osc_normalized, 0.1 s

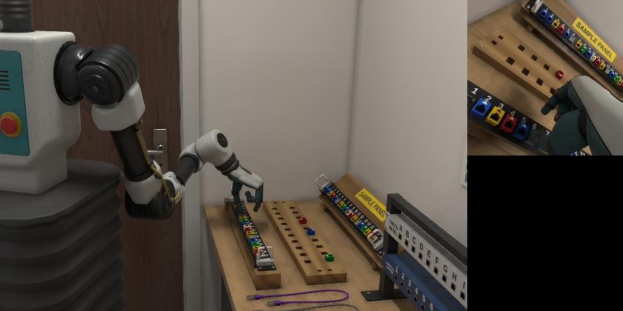R 503 -348 73, 1 0 -100, 41 -91 0, 16, tips 15 25 124, 15 68 126, 6 43 73, -10 40 66, -21 39 60. Base. Camera -981 -706 677, 93 25 -28, 26 -96 1

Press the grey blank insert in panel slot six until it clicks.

[-0.004, 0.001, 0.002, 0.000, 0.000, 0.000, 0.67, 0.000, 0.000, 0.000, 0.000, 0.000, 0.000, 0.000, 0.000, 0.000, 0.000, 0.000, 0.000, 0.000, 0.000, 0.000, 0.000, 0.000, 0.000]
